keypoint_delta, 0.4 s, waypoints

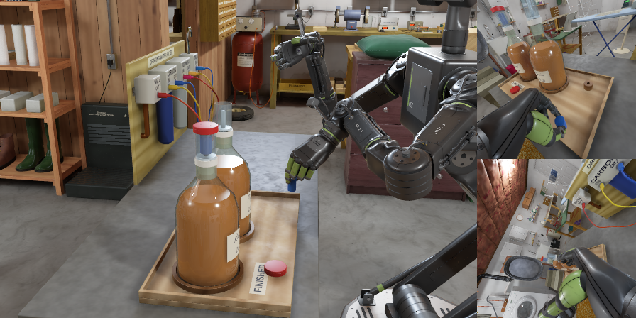R 167 174 1450, 14 -16 -98, -93 32 -19, 96, tips 15 -12 123, 21 106 124, 4 106 125, -13 107 122, -28 104 102. L 147 486 1204, -29 92 26, 70 2 72, 8, tips 15 -29 124, 16 -61 126, 7 -44 68, -9 -40 60, -21 -40 55. Camera 585, 0 34 94, 100 -1 0

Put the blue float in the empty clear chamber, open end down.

R500500500 L478410469491499492504499503t501488497i502511497m500500496r500499497l500499498
